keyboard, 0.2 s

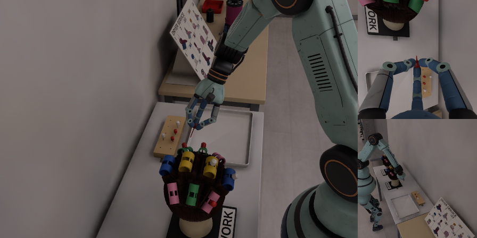R 16 668 743, -42 84 -33, -74 -11 66, 7, tips 0 -12 145, 10 6 146, -10 5 145. Base. Camera 867, -4 65 75, 100 5 0

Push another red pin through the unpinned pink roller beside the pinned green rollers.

> d28 r17 s23 k6 e4 j2
